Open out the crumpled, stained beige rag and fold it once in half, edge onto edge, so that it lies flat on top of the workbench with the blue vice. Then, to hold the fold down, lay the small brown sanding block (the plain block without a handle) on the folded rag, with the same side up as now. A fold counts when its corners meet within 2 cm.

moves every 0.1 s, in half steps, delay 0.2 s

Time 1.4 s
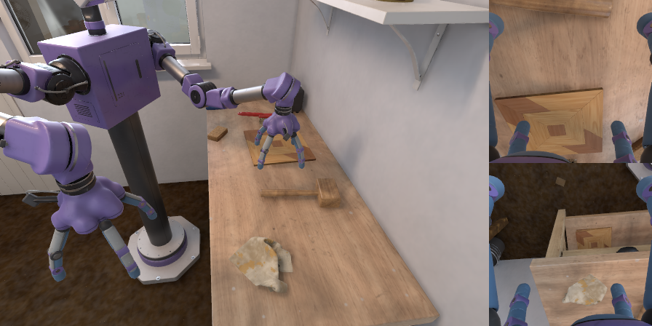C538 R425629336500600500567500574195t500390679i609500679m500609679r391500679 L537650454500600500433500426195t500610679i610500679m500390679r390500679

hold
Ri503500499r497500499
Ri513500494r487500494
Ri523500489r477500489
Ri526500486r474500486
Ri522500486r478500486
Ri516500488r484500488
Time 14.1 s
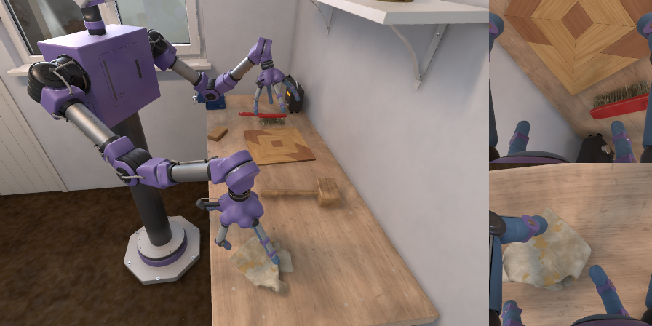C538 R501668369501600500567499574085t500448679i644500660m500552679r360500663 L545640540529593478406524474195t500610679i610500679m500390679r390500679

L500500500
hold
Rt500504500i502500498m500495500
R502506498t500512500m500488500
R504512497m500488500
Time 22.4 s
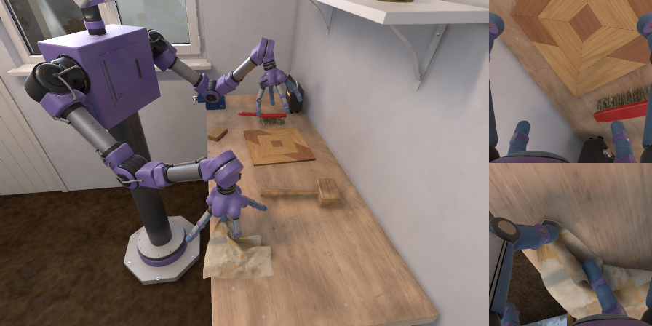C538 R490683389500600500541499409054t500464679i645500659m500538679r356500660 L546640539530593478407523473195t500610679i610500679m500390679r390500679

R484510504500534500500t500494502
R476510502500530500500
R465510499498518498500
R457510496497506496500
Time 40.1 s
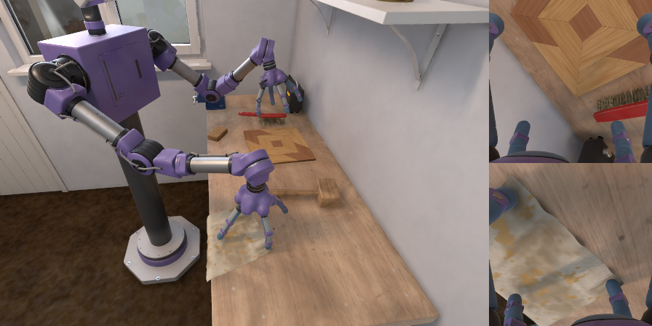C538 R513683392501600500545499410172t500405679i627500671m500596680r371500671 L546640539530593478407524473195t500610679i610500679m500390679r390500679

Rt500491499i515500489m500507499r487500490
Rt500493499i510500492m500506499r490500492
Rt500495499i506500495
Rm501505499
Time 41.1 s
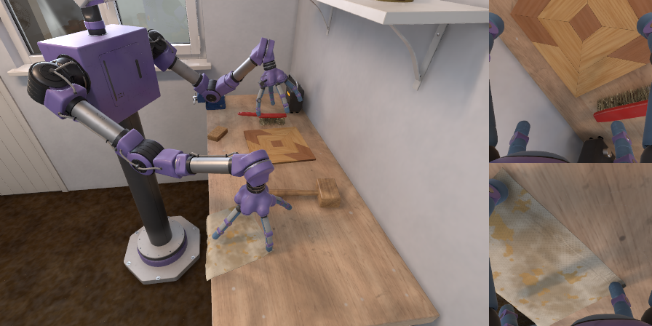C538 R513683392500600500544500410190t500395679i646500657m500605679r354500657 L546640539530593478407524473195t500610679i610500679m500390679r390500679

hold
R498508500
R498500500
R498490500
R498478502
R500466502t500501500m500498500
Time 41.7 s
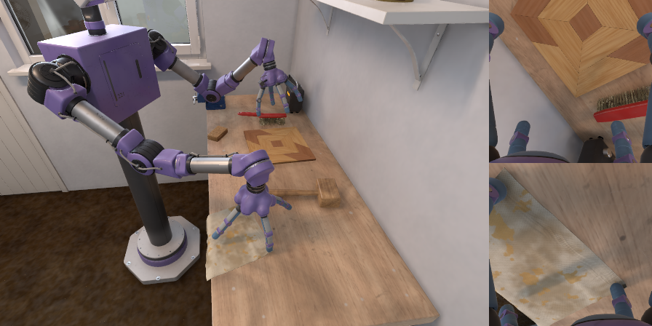C538 R512683392500600500544500410195t500392678i646500657m500609678r354500657 L546640539530593478407523473195t500610679i610500679m500390679r390500679

R500462500t500502501m500496501
R500468500
R500478500t500502501
R502486500t500501500
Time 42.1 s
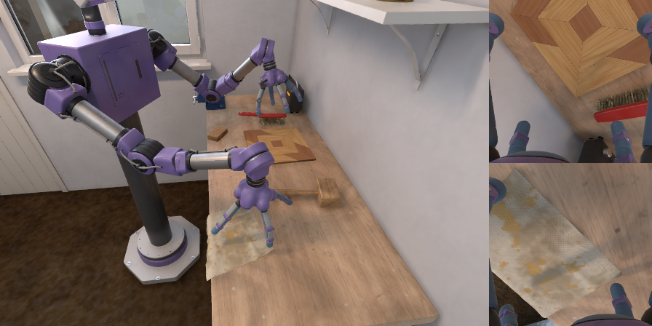C538 R512675392500600500544500410193t500394679i646500657m500606679r354500657 L546640539530593478407523473195t500610679i610500679m500390679r390500679

hold
hold
hold
hold
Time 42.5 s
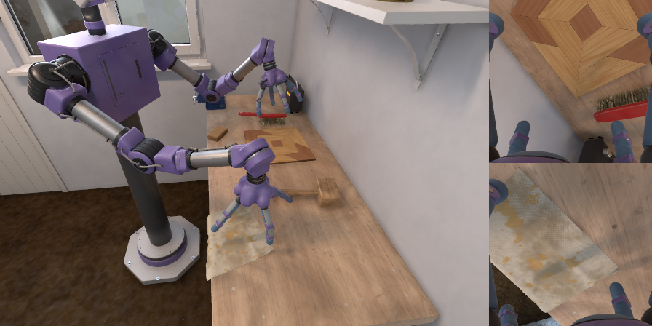C538 R512674392500600500545500410191t500395679i646500657m500606679r354500657 L546640539530593478407523473195t500610679i610500679m500390679r390500679

R491500491499492496500t500504500m500495500
R481502483501486490500t500512500m500488500
R474504472502478486500m500488500
R468504464502474484500t500509500m500489500
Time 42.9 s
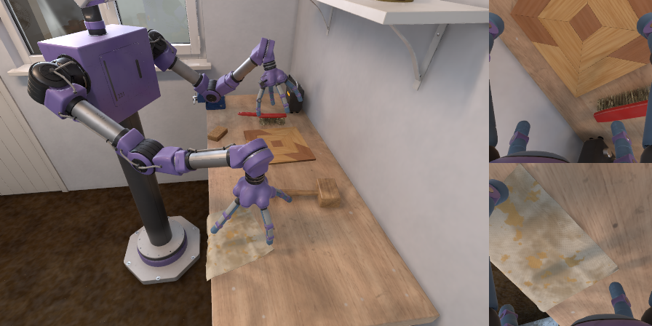C538 R511674390504600500549498413181t500399679i646500657m500600679r354500657 L546640539530593478407523473195t500610679i610500679m500390679r390500679

R466504463499472482500t500505500m500489500
R464504463499472482500t500504500m500488500
R466506463497472482500t500505500m500489500
R466506461497472480500t500507500m500489500
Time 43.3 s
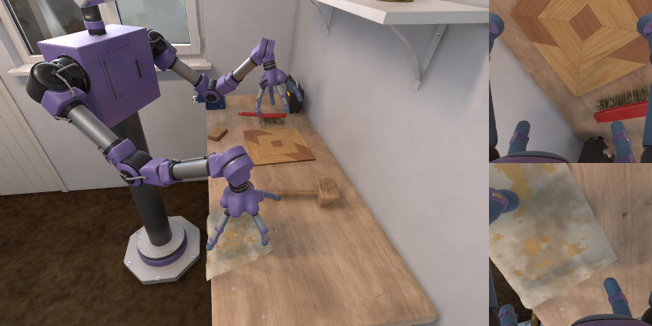C538 R504674382517599502565491425157t500410679i646500657m500586679r354500658 L546640539530593478407523473195t500610679i610500679m500390679r390500679

R464504463495472481500t500508500m500488500
R464504463495472481500t500509500m500488500
R466504463495472481500t500508500m500488500
R466504461493474481500t500508500m500488500
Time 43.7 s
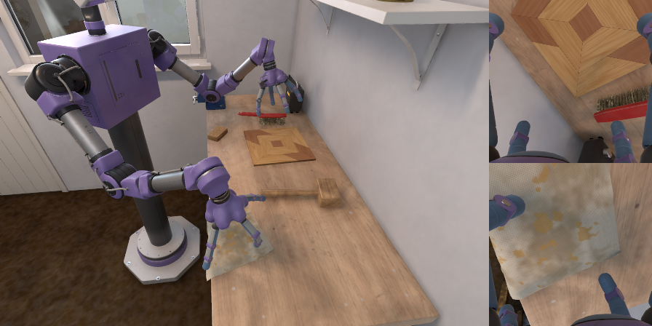C538 R497675375530595504577478441134t500419679i646500657m500572679r354500658 L546640539530593478407523473195t500610679i610500679m500390679r390500679

R466504463491474481500t500508500m500488500
R466506463491474481500t500508500m500488500
R464506463491474479500t500511500m500488500
R464504463491474479500t500512500m500488500
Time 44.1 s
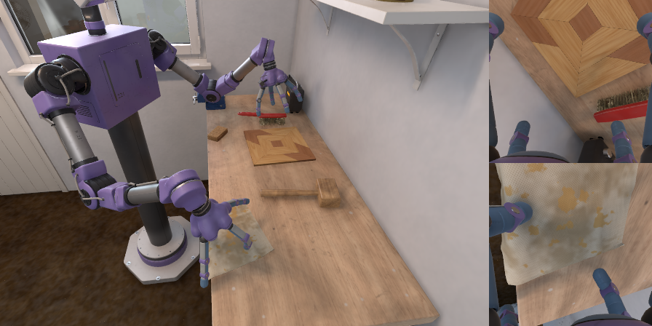C538 R490676366542590505583463459111t500429679i646500657m500559679r354500658 L546640539530593478407523473195t500610679i610500679m500390679r390500679

R464506461489476479500t500512500m500488500
R466506461487476478500t500512500m500487500
R466506463487476478500t500512500m500487500
R466504463487476480500t500512500m500494500
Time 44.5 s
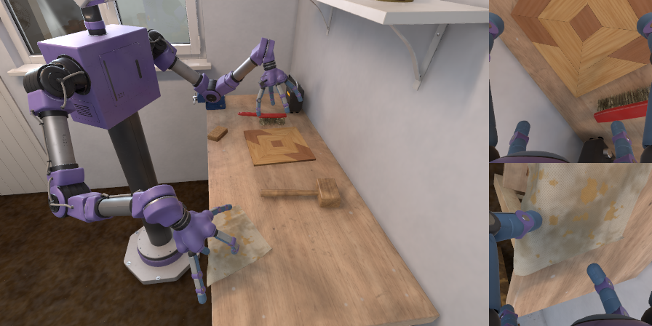C538 R483677358555584507582448478082t500443679i646500657m500545679r354500658 L546640539530593478407523473195t500610679i610500679m500390679r390500679

R466504463485476480500t500512500m500494500
R464504463485478478500t500513500
R466504464485480478500t500502499m500495498
R471504468487482482500t500509496i498500503m500484493r503500502
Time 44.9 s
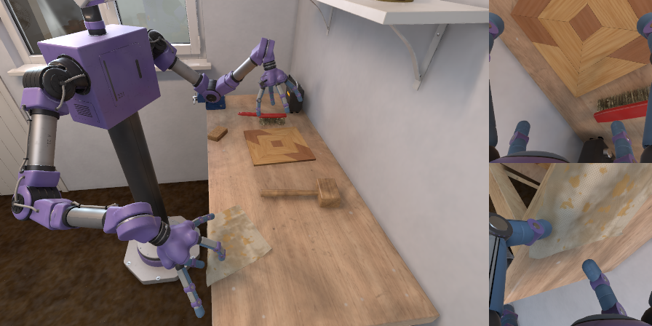C538 R476677351565575508576435499058t500459679i646500657m500536679r354500658 L546640539530593478407523473195t500610679i610500679m500390679r390500679

R483502480492490489500t500503499i500500501m500496498r501500500
Rt500513496i496500503m500487494r502500502
R500500500t500518493i492500506m500480490r507500506
R500502500500500500500t500499502i501500499m500508504r498500499
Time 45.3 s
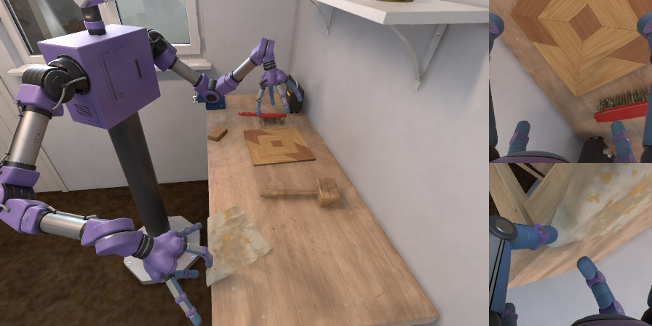C538 R473677346571570509569428509041t500466677i645500658m500527675r356500659 L546640539530593478407523473195t500610679i610500679m500390679r390500679

Ri503500497
Ri506500495
R500502500t500496502i505500496
R499518496
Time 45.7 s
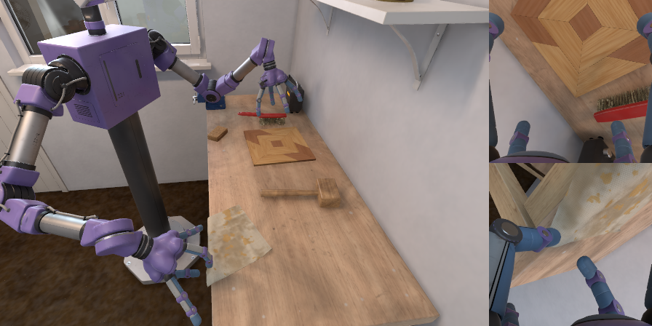C538 R473678346571570509569428509046t500466678i639500663m500532678r356500659 L546640539530593478407523473195t500610679i610500679m500390679r390500679

R497536490m500501500
R496548486i505500496
R500548486
R515532494
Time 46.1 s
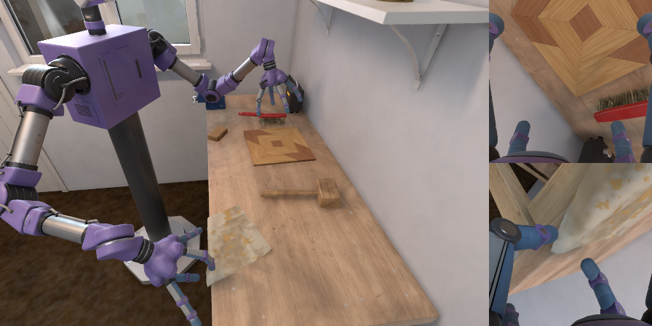C538 R472684344571570509569428509050t500465679i644500660m500534679r356500659 L546640539530593478407523473195t500610679i610500679m500390679r390500679

R528512500
R533500505
R533496505
R527490504
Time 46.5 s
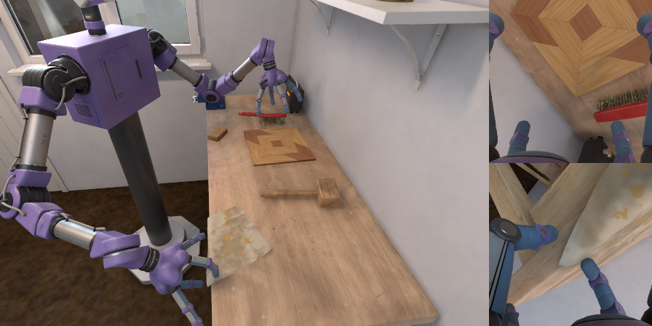C538 R477688344571570510569428509050t500465679i646500657m500535679r356500659 L546640539530593478407524473195t500610679i610500679m500390679r390500679

R518482501
R508476501
R502472500
R500470500
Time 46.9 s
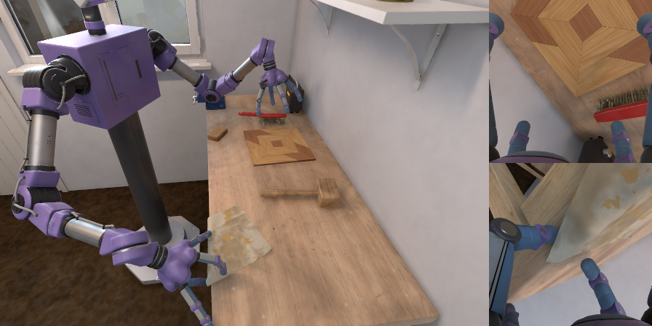C538 R481685345571570509569428509050t500465679i646500657m500535679r356500659 L546640539530593478407524473195t500610679i610500679m500390679r390500679

R500472502
R500484500
R500494500
hold
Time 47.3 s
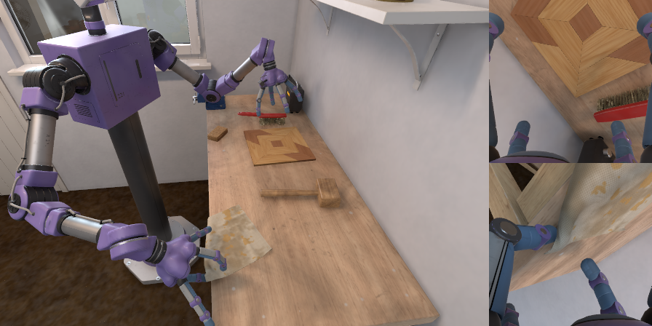C538 R481680345571570509569428509050t500465679i646500657m500535679r356500659 L546640539530593478407523473195t500610679i610500679m500390679r390500679

hold
R498502498t500505500m500495500
R496506499
R494508499t500505500m500495500
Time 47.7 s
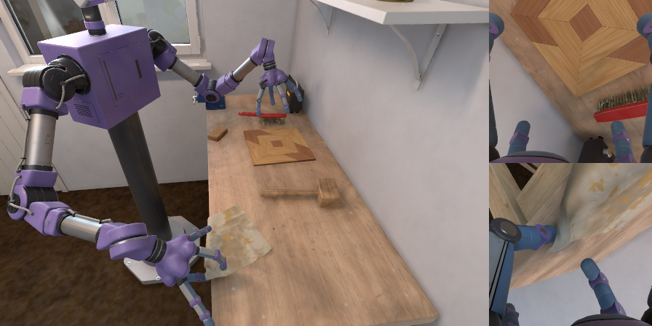C538 R481680345571570509569428509049t500466679i646500657m500534679r356500659 L546640539530593478407523473195t500610679i610500679m500390679r390500679

R494506499t500505500m500494500
Rt500505500m500495500
R498500500t500505500m500494500
R500498500t500505500m500494500
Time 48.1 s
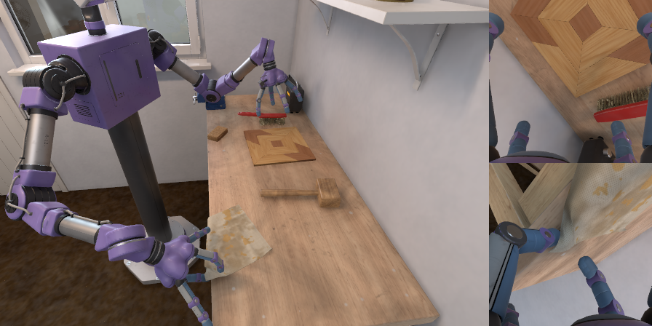C538 R480681344571570509569428509035t500473679i646500657m500527679r356500659 L546640539530593478407523473195t500610679i610500679m500390679r390500679

R500496500t500506500m500494500
R500496500t500506500m500494500
R500496502t500501499m500494499
Rm500494500
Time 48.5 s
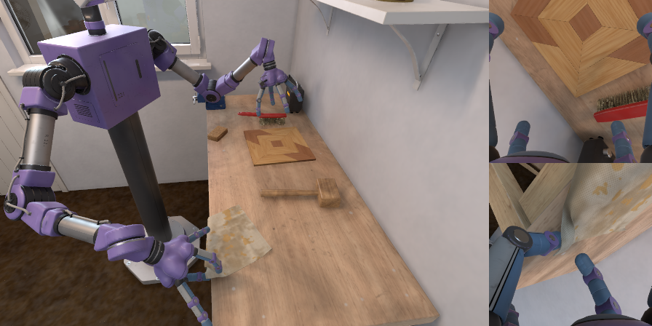C538 R480680344571570509569428509024t500478680i646500657m500521679r356500659 L546640539530593478407523473195t500610679i610500679m500390679r390500679

R502496500t500500499m500494500
Rm500495500
Rm500494499
R500500500m500494499
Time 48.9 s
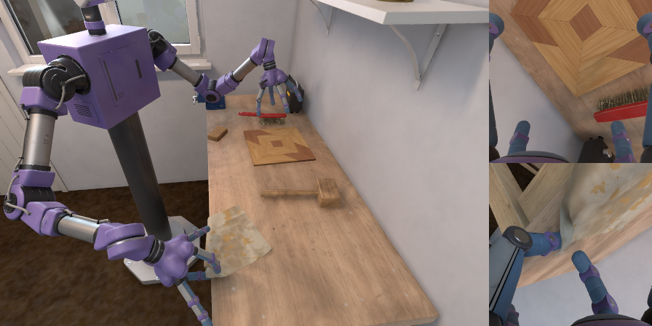C538 R480680344571570509569428509017t500478679i646500657m500514680r356500659 L546640539530593478407523473195t500610679i610500679m500390679r390500679

Rm500494500
Rm500495500
Rm500494502
Rm500493501
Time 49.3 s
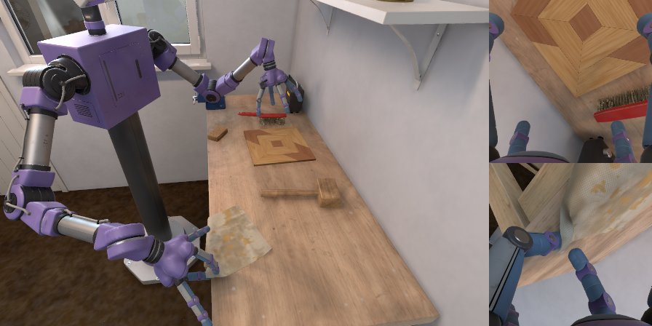C538 R480680344571570509569428509011t500478679i646500657m500508679r356500659 L546640539530593478407523473195t500610679i610500679m500390679r390500679

Rt500504499i499500501m500493497
Rt500512494i496500504m500482486r501500501
Rt500505500i499500500m500498499r499500498
Rt500501500m500500501
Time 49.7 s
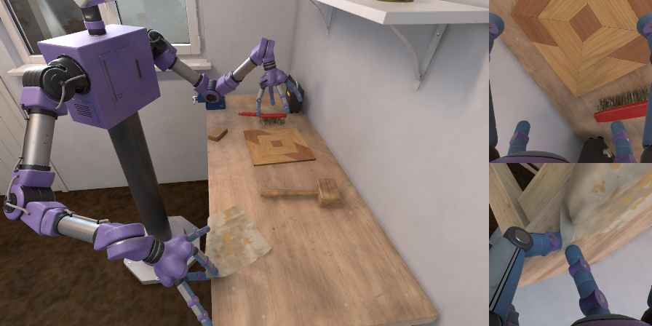C538 R480680344571570509569428509000t500481678i645500658m500500678r356500659 L546640539530593478407523473195t500610679i610500679m500390679r390500679

Rt500509495i499500500m500485492r501500500
Rt500519488i498500502m500468479r502500502
Rt500524484i496500503m500461471r505500504
Ri494500504r506500504
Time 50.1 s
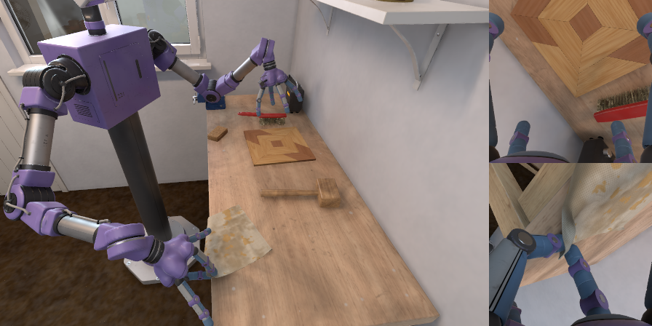C538 R480680344571570509569428509000t500482678i639500664m500500679r361500664 L546640539530593478407523473195t500610679i610500679m500390679r390500679

Ri493500505r507500505
Ri492500505r507500505
Rt500526484i492500505r508500505
Ri492500505m500464472
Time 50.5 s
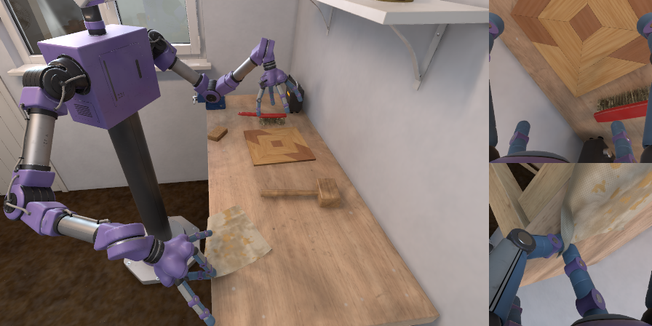C538 R480680344571570509569428509000t500482678i632500669m500498678r368500669 L546640539530593478407523473195t500610679i610500679m500390679r390500679

Ri492500504
Ri494500503r505500502
Ri496500502r505500502
Ri495500502r505500503
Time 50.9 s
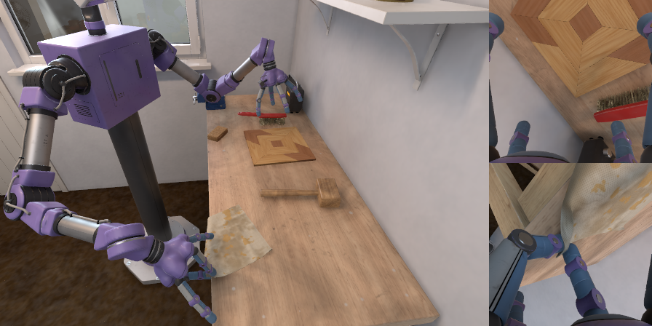C538 R480680344571570509569428509000t500482679i622500674m500498678r375500673 L546640539530593478407523473195t500610679i610500679m500390679r390500679

Rr506500503
hold
Ri498500501r503500501
R502492502497498505500r502500501
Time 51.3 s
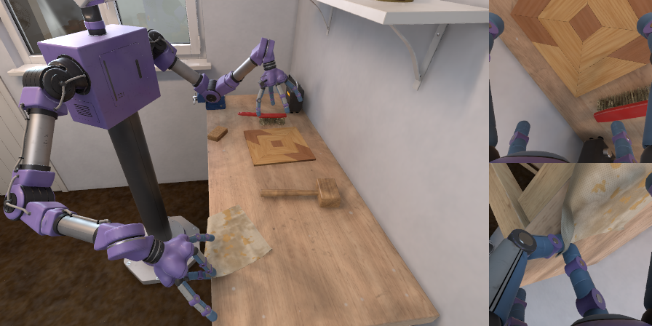C538 R480680344571570509569428509000t500482679i617500676m500498678r382500676 L546640539530593478407523473195t500610679i610500679m500390679r390500679

R507478503494494511500
R513466508489490520500r501500500
R522458511486486526500i499500500
R530454514484484529500
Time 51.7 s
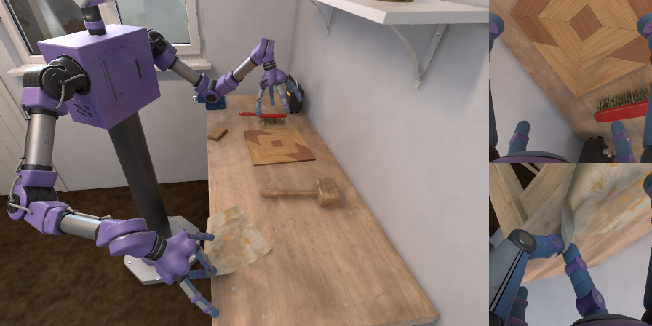C538 R481676345565575509574434515000t500482679i616500677m500498678r384500677 L546640539530593478407524473195t500610679i610500679m500390679r390500679

R539456517484484529500
R548462521486484530500
R554468526486484530500
R561474529486482530500
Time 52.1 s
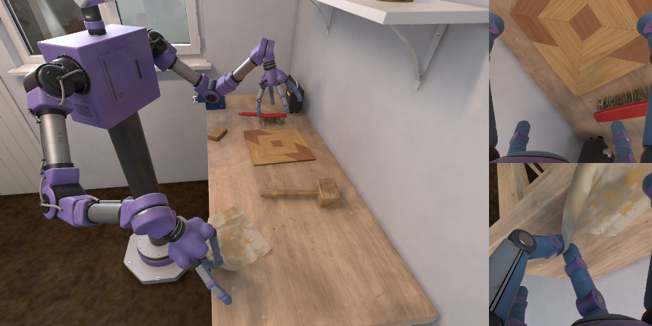C538 R488667348548588507583453531000t500482678i615500677m500498678r385500677 L546640539530593478407524473195t500610679i610500679m500390679r390500679

R563482531486482530500m500463471
R565490533489482532500
R568498535491482532500
R563504533490482530500
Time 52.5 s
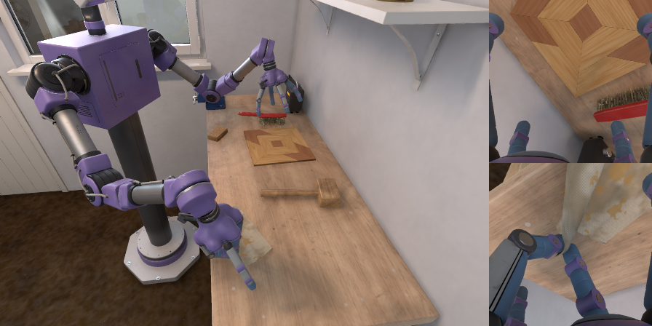C538 R500664354527596504585474545000t500482678i615500677m500498678r385500677 L546640539530593478407524473195t500610679i610500679m500390679r390500679

R557512530492482525500
R551516529493484523500
R546522526494484517500
R542526522496484511500t500526483
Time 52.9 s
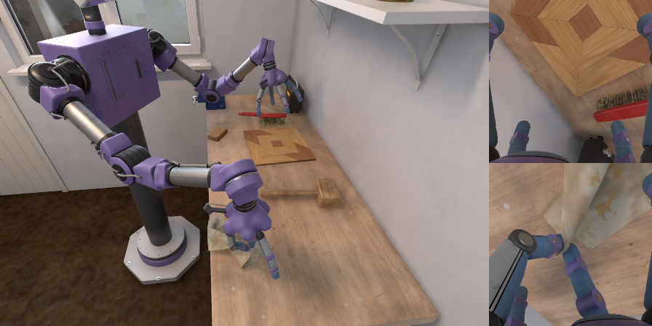C538 R511666361507600502582493557000t500482679i615500677m500498678r384500677 L546640539530593478407524473195t500610679i610500679m500390679r390500679

R537528519497486507500
R531530516496490503500
R526534514495494497500
R520536509497498494500
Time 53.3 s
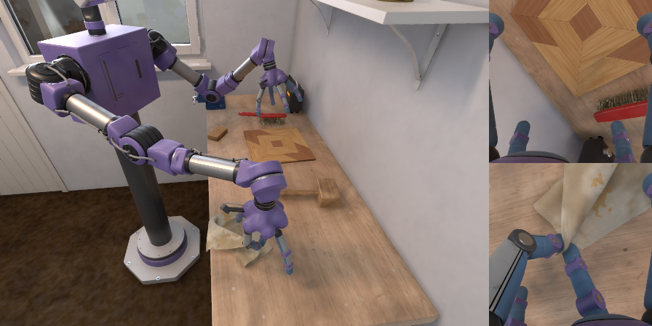C538 R519672365500600500576500565000t500482679i615500677m500498678r384500677 L546640539530593478407524473195t500610679i610500679m500390679r390500679

R515538508497500492500
R513538506497500492500
R507534505497500494500
R504516501
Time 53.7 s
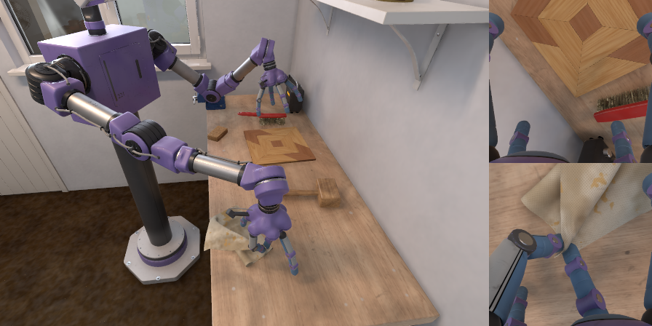C538 R522680367504600498575498566000t500482679i615500677m500498678r384500677 L546640539530593478407524473195t500610679i610500679m500390679r390500679

hold
R502498498
hold
hold
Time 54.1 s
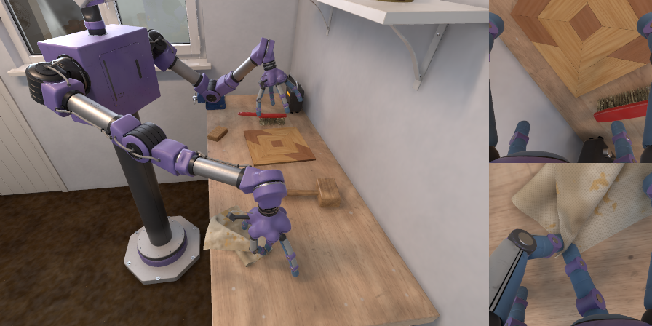C538 R523682367505600497575498566000t500482679i615500677m500498678r384500677 L546640539530593478407523473195t500610679i610500679m500390679r390500679

hold
Rt500525484i502500499m500466474r498500499
Rt500514490i512500494m500485488r488500494
Rt500499497i523500487m500513499r479500489
Rt500492500i522500487m500528500r477500486
Rt500490502i516500489m500530500r483500488
Ri512500491r493500494
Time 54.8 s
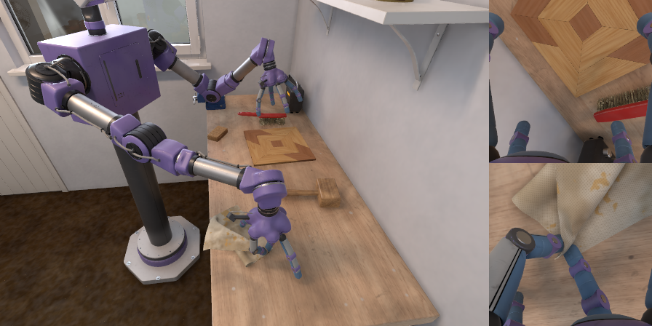C538 R523682367505600497575498566005t500481676i634500667m500506677r365500667 L546640539530593478407523473195t500610679i610500679m500390679r390500679

Rt500497501m500510502r495500496
Rm500502501r495500496
hold
Rr495500496
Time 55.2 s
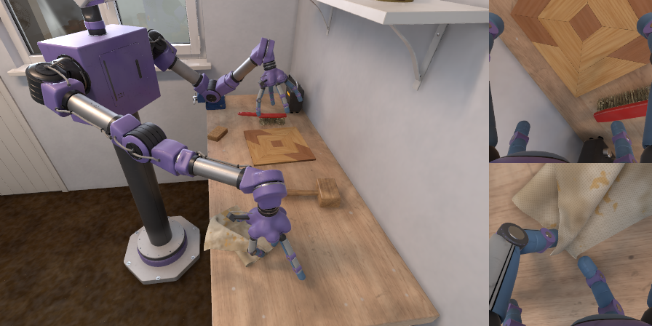C538 R523682367505600497575498566036t500473679i646500658m500528679r359500662 L546640539530593478407523473195t500610679i610500679m500390679r390500679

Rm500499500r496500496
Rr497500497
Rr497500497
R503498504t500493500m500508500r496500496
R511492508499500496500m500508500
R516482512
R511466508r495500496
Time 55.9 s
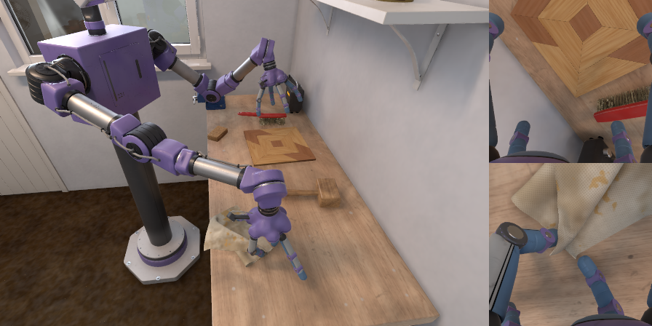C538 R524681368507600497575497566044t500468679i646500658m500532679r357500660 L546640539530593478407523473195t500610679i610500679m500390679r390500679

R503452506t500499500
R490444501502504500500r497500497
R478450501504506499500
R465470499503510495500
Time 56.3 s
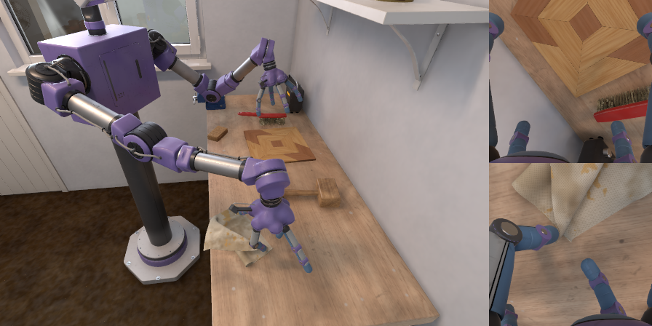C538 R525672369508600497576496565050t500466679i646500658m500535679r354500657 L546640539530593478407523473195t500610679i610500679m500390679r390500679

R456490500503512493500
R451500499505512491500
R449500499505512491500
R437498501506516489500
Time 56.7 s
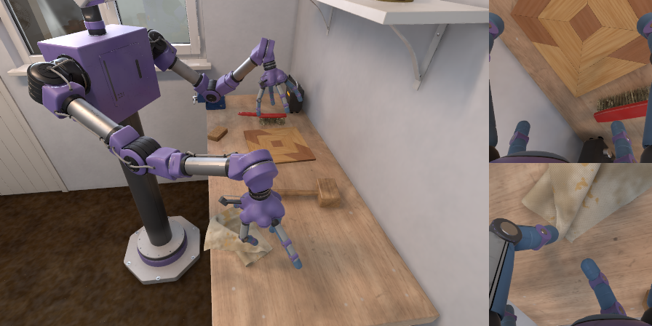C538 R517667369513599498580490559050t500465679i646500658m500535679r354500657 L546640539530593478407523473195t500610679i610500679m500390679r390500679

R425496501508520487500
R415496500510522484500
R407496500512524482500
R401496500514524482500
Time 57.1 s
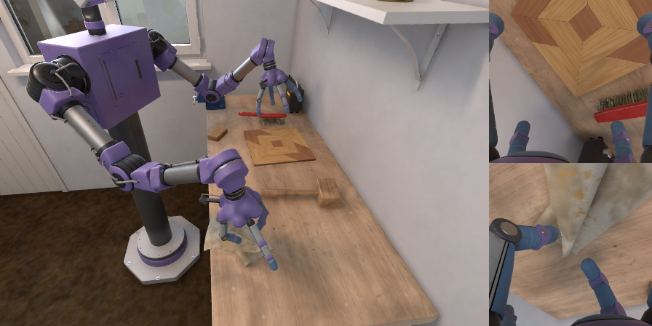C538 R502666369523597500586479546050t500465679i646500658m500535679r354500657 L546640539530593478407523473195t500610679i610500679m500390679r390500679

R399496501515524482500
R403496502516524484500
R411496501516520486500
R419496502514518486500
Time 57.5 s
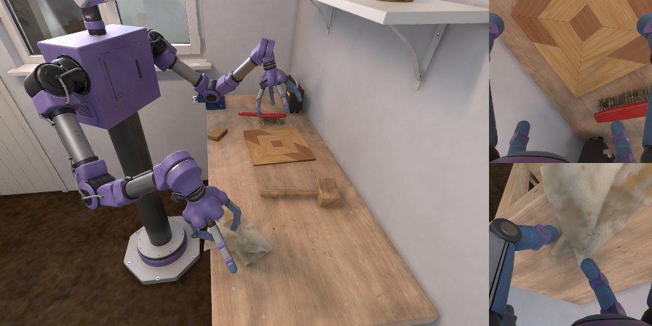C538 R482664370537593502589464528050t500465679i646500658m500535679r354500657 L546640539530593478407523473195t500610679i610500679m500390679r390500679

R429496500514516488500
R439496501513512490500
R464498499509508493500
R486500500
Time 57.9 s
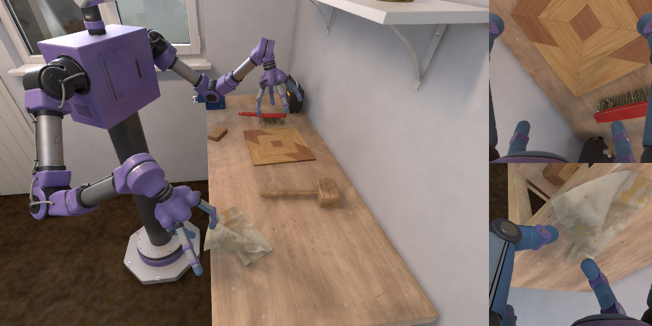C538 R467663370546589505588454514050t500465679i646500658m500535679r354500657 L546640539530593478407523473195t500610679i610500679m500390679r390500679

hold
R500500500
R500502500
R500514500501500494500
